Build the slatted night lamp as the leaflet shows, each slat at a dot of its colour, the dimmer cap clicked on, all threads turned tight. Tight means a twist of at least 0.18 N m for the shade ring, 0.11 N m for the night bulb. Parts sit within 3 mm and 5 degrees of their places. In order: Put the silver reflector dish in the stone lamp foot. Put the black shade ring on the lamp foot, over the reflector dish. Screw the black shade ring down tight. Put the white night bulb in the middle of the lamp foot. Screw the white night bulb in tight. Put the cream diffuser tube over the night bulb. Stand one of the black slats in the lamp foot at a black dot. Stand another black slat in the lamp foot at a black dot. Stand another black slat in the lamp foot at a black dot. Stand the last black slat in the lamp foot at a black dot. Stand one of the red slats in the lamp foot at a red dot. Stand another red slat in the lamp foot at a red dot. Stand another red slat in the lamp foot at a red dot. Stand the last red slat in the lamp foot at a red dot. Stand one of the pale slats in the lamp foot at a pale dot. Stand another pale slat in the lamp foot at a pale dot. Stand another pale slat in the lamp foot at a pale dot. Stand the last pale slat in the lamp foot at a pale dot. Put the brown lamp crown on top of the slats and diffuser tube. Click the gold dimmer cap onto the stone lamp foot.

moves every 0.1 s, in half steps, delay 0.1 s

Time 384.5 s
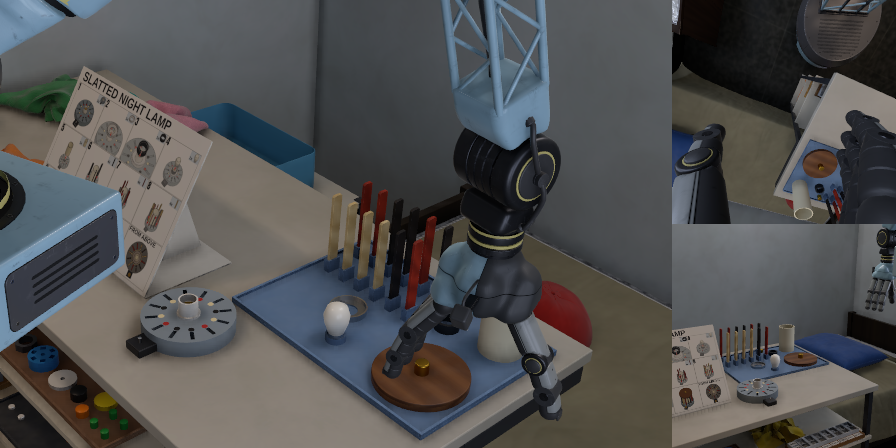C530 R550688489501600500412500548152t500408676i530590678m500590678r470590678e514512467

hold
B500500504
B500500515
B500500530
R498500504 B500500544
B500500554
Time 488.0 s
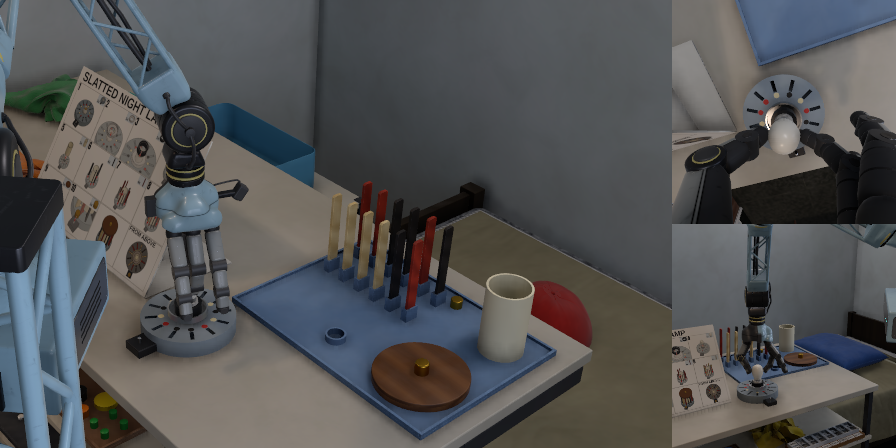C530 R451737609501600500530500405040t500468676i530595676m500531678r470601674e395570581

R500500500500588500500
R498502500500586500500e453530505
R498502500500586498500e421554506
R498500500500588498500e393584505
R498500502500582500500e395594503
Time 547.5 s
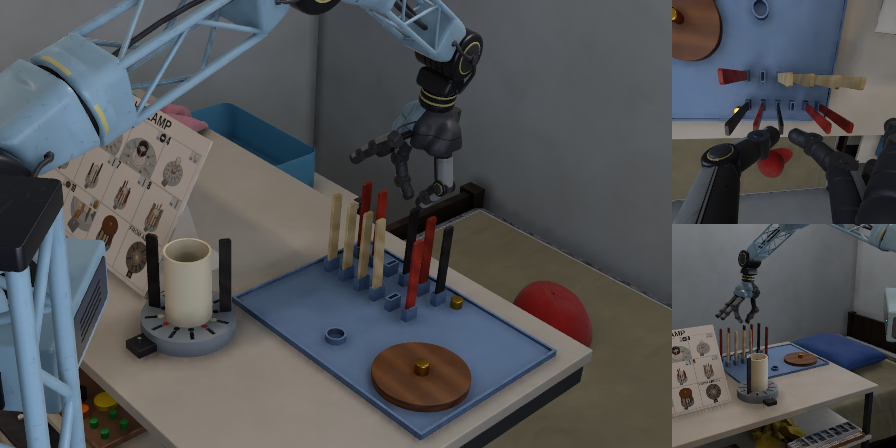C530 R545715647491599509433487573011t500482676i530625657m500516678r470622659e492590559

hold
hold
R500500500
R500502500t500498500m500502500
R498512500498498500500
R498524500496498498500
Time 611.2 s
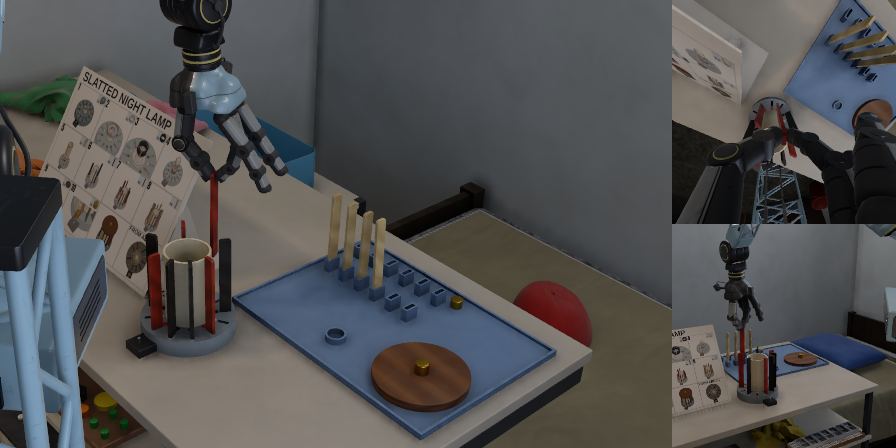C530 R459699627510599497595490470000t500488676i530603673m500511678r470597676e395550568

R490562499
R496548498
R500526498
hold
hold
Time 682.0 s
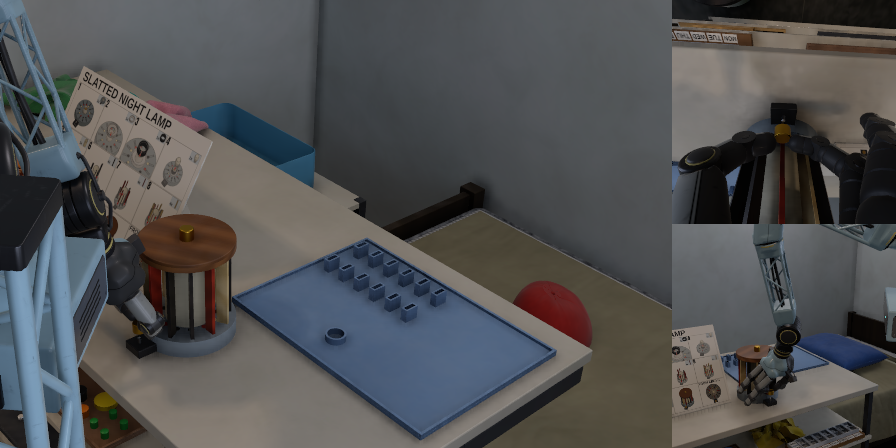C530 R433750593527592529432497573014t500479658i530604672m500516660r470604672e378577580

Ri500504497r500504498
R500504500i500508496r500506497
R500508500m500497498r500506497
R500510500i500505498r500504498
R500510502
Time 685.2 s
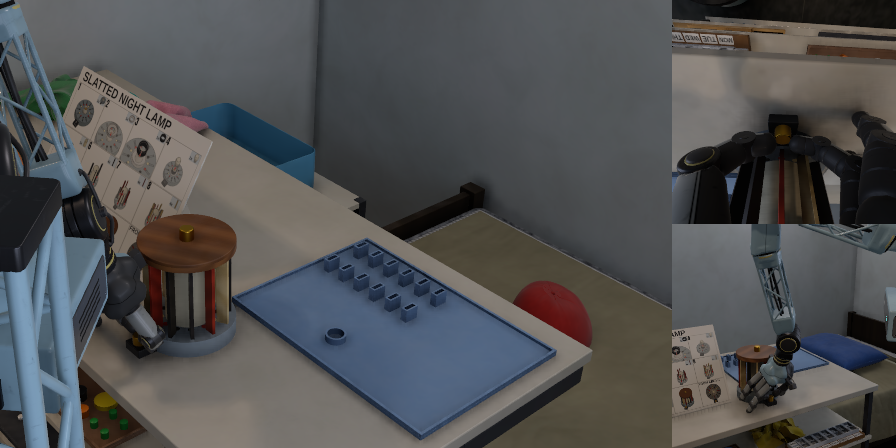C530 R433757594527592529432497573015t500479657i530596676m500517659r470596675e378584583

R500498500
R500498500
R500498500
Rt500514493m500478487r500499501
Rt500511494i500498501m500483490r500498501
Rt500507496m500489494r500497501
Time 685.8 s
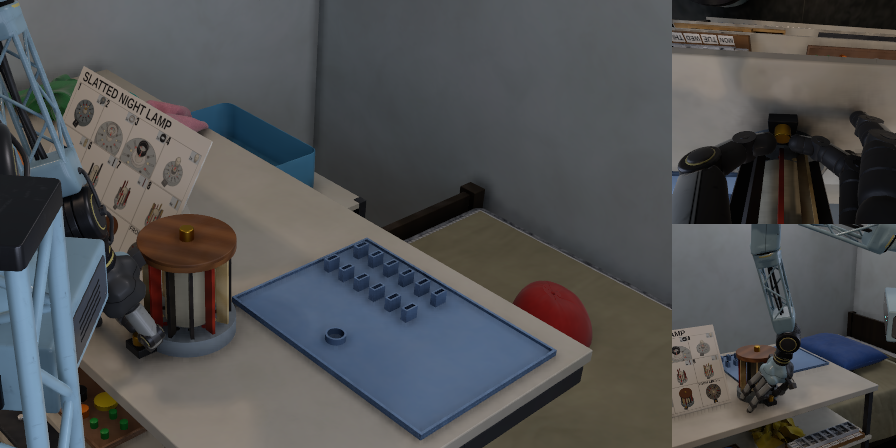C530 R432756594527592529432497573014t500479658i530594676m500516660r470595676e377584583

Rt500502499i500499500m500496498r500499500
Rt500499500i500501499m500501500r500502499
hold
Rt500499500
Rt500498500i500501500m500502500
Rt500496500i500512494m500505500r500514493
Rt500495500i500517491m500507500r500517491
Rt500497500i500517490r500517490
Ri500516489r500516489
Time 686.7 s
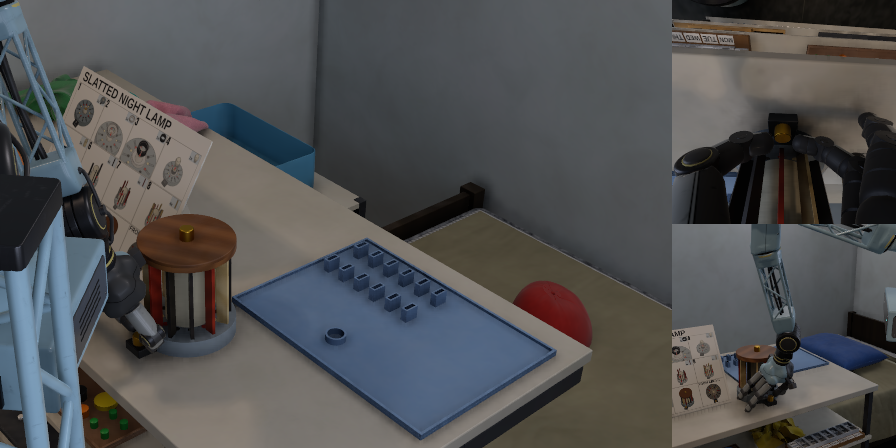C530 R432756594527592529432497573024t500475658i530606670m500522660r470608670e377584583

Ri500513490r500514490
Ri500510492r500510492
Ri500506495
R500492500i500504497r500503497
R500484498
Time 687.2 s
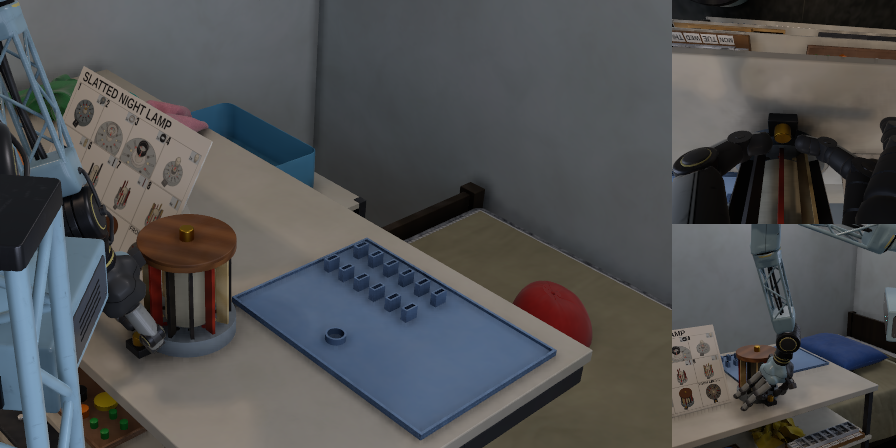C530 R432756594527592529432497573027t500474658i530622659m500524661r470621660e377584583

R496476496i500502499
R491468491
R483454486r500504496
R478438480
R473424475r500504496
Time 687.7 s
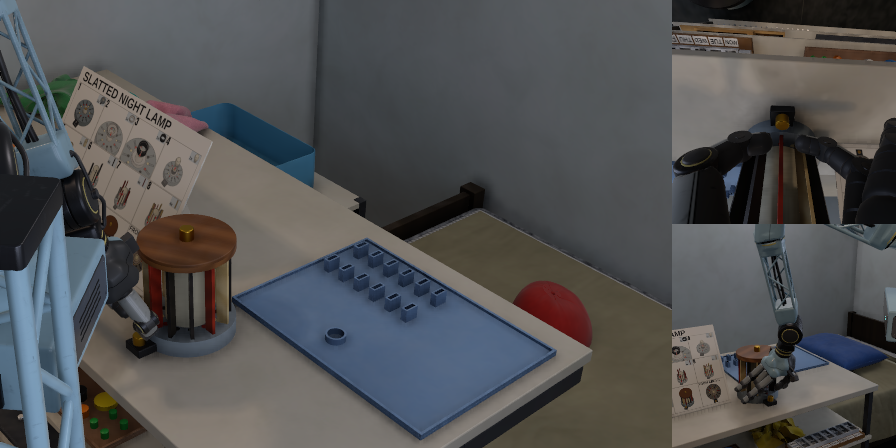C530 R430747591526592529432497573027t500474658i530625657m500524661r470622660e376576579

R471418473500500500500r500503497
R473422473
R476434475
R482450482
R487464489r500503497
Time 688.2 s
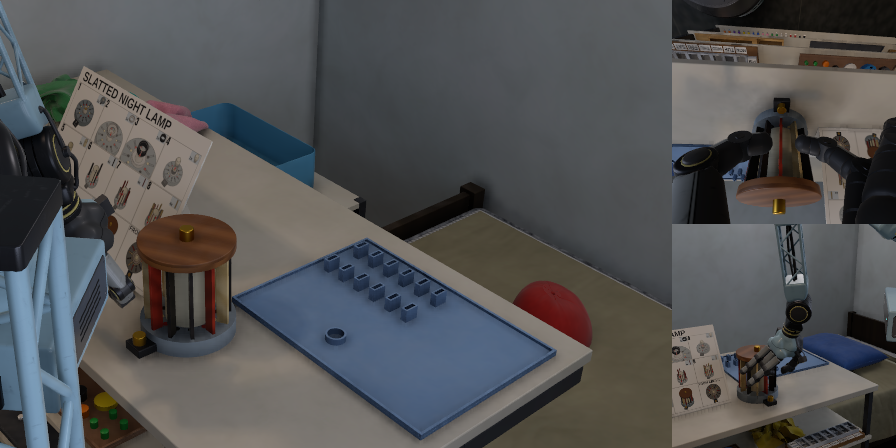C530 R423728584526592529431496573027t500474658i530625657m500524661r470621660e371555564

R492480495
hold
Rr500503497
hold
Rr500503497
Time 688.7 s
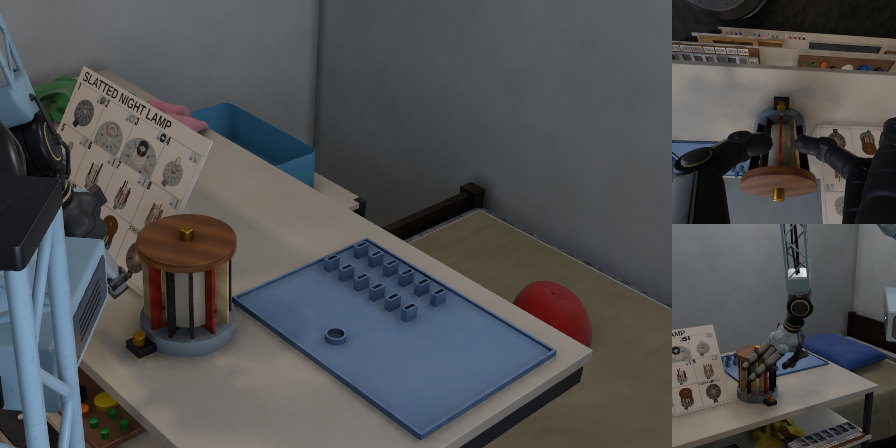C530 R421724583526592529432497573027t500474658i530625657m500524661r470619662e369550559

Rr500503497
Rr500506495
hold
hold
hold
hold
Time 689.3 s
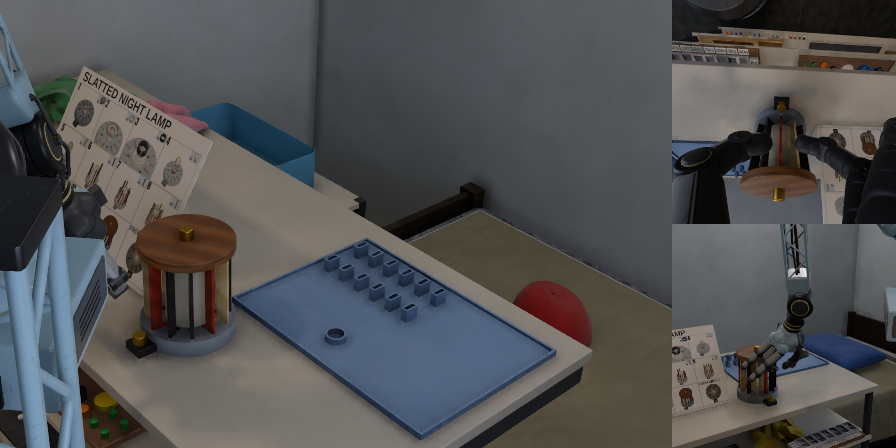C530 R421724583526592529432497573027t500474658i530625657m500524661r470624658e369550559

hold
hold
hold
hold
hold
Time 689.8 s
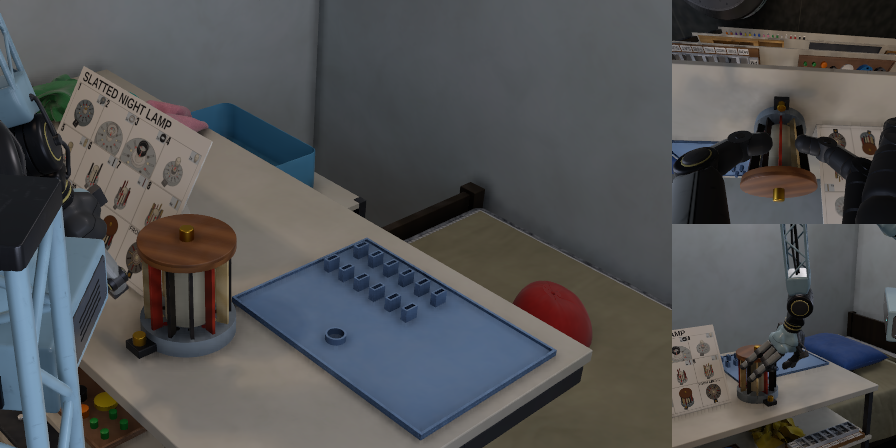C530 R421724583526592529432497573027t500474658i530625657m500524661r470624657e369550560

done
